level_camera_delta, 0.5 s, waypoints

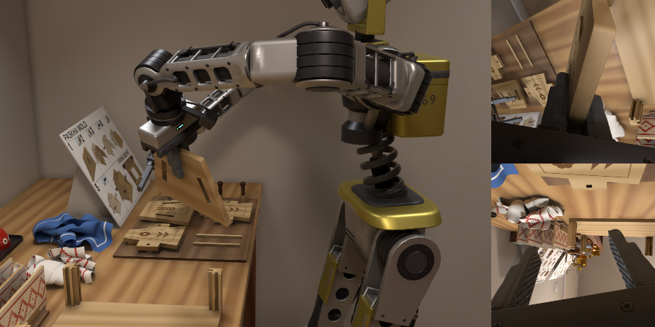R -229 501 1523, -28 56 -78, 95 26 -16, 69. L -117 320 1106, 13 90 41, -64 39 -67, 11. Base. Camera 1388, 0 27 96, 100 0 0

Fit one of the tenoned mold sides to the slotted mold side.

R502561574525493467500 L500500500500500500489 B500500500
